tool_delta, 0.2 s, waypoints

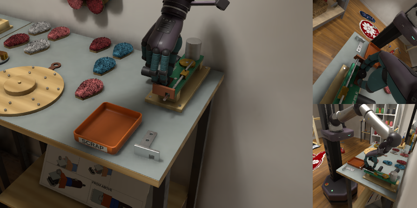R 39 442 704, 0 100 0, -46 0 -89, 30, tips 15 24 124, 24 69 125, 6 69 125, -10 40 66, -22 39 60. Base. Camera 519, 2 60 80, 100 -4 0

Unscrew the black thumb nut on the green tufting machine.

R500502501500500499490t500505500i500495500m500495500r499500500l500500500 B500500500
